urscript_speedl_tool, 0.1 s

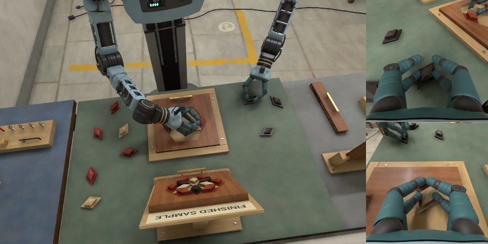R 15 785 434, 81 58 10, 12 0 -99, 0, tips 19 -9 128, 19 6 127, -19 18 131, -19 -17 131. L 260 801 563, -34 60 -72, -90 0 43, 19, tips 19 17 131, 19 -18 131, -19 -20 131, -19 19 131. Base. Camera 1653, -4 87 49, 100 4 0

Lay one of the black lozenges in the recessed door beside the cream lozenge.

speedl(in_tool([-0.005, 0.001, 0.000, 0.00, 0.00, 0.00]), a=5) # right
rq_move(254) # right
set_thumb([0.000, 0.000, 0.000]) # right
set_index([0.000, 0.000, 0.000]) # right
set_middle([0.000, 0.000, 0.000]) # right
set_ring([0.000, 0.000, 0.000]) # right
speedl(in_tool([0.000, 0.000, 0.000, 0.00, 0.00, 0.00]), a=5) # left
rq_move(224) # left
set_thumb([0.000, 0.000, 0.000]) # left
set_index([0.000, 0.000, 0.000]) # left
set_middle([0.000, 0.000, 0.000]) # left
set_ring([0.000, 0.000, 0.000]) # left
set_base([0.000, 0.000, 0.00])
